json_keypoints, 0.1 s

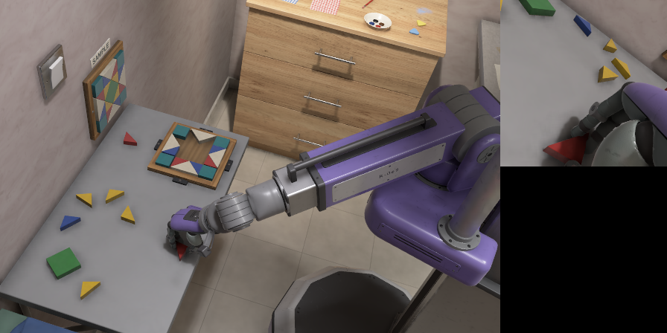R 471 420 18, 0 0 -100, 100 3 0, 19, tips 15 31 121, 25 68 123, 6 61 121, -8 29 72, -16 30 63. Base. Camera 68 1003 1071, 29 -62 -73, -84 -53 12
{"arm": {"points": [470.4, 420.2, 137.6, 451.2, 419.4, 17.5, 489.9, 420.7, 17.6], "thumb": [15.2, 30.9, 120.7], "index": [24.6, 68.4, 123.0], "middle": [5.9, 60.9, 121.3], "ring": [-7.8, 29.4, 71.7], "little": [-16.3, 29.9, 63.0]}, "base": [0.0, 0.0, 0.000]}

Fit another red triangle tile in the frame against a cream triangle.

{"arm": {"points": [470.4, 420.2, 137.5, 458.7, 419.6, 17.5, 482.4, 420.4, 17.5], "thumb": [15.4, 41.8, 117.7], "index": [22.7, 58.4, 121.0], "middle": [6.1, 58.9, 120.5], "ring": [-7.9, 28.7, 68.5], "little": [-15.7, 29.5, 61.1]}, "base": [-0.2, -0.1, 0.000]}
